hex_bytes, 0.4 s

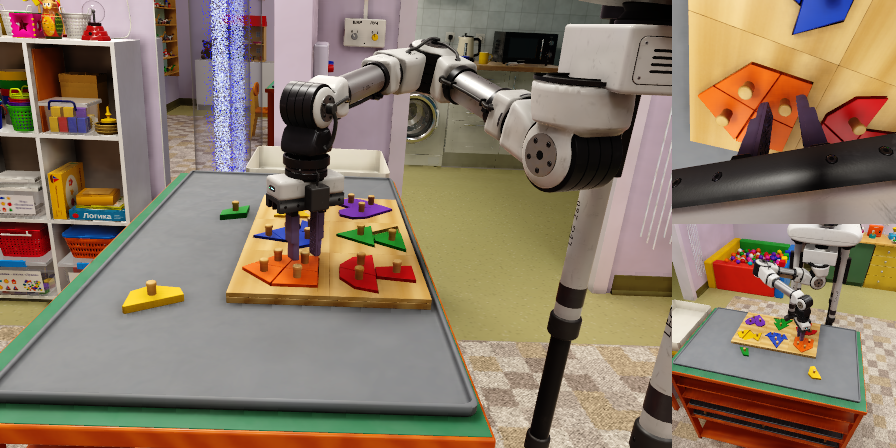R -36 336 807, 0 100 0, 85 0 53, 28. Base. Camera 388, 1 34 94, 100 -4 0

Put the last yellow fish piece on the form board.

80A4D468F8007F1896BF2800800800
